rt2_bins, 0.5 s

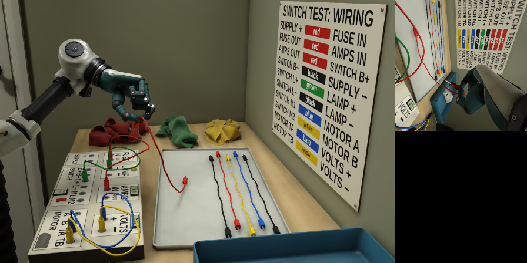R 419 -483 231, -7 -76 -64, 99 -12 4, 0, tips 17 38 106, 19 52 108, 7 45 63, -10 43 56, -22 42 51. Base. Camera 46 -1314 503, 51 80 -31, 84 -53 0

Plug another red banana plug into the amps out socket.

0 77 116 64 117 136 138 255 128 128 128 128 128 128 128 128 128 128 128 128 128 128 128 128 128 128
